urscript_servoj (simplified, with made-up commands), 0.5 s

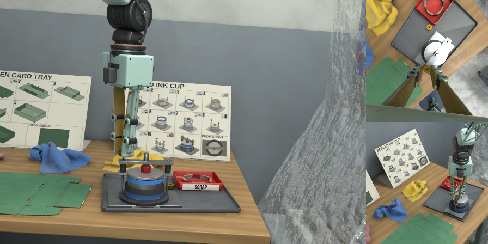R joints 38 39 102 0 39 -167, 641 -473 153, 0 0 -100, -78 -63 0, 26. Torso joints 143. Camera -554 -596 451, 98 -2 -18, -1 -100 7
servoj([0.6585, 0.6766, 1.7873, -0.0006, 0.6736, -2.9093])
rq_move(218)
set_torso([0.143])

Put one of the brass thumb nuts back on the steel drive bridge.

servoj([0.6579, 0.6846, 1.7923, -0.0022, 0.6580, -2.8332])
rq_move(226)
